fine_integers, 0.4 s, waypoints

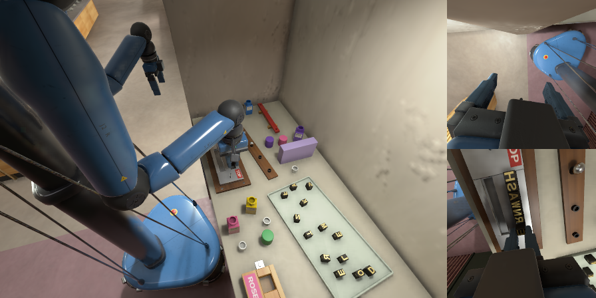R 345 -172 51, 0 0 -100, 94 -34 0, 17. L 299 329 143, 1 1 -100, -56 -83 -1, 94. Base. Camera 91 -536 629, 34 57 -75, 82 -57 -6
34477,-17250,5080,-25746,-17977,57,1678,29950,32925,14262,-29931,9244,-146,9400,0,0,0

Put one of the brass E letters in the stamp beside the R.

34724,-16826,4763,-25757,-17964,56,0,29978,32917,14256,-29931,9245,-145,9400,-10,4,0
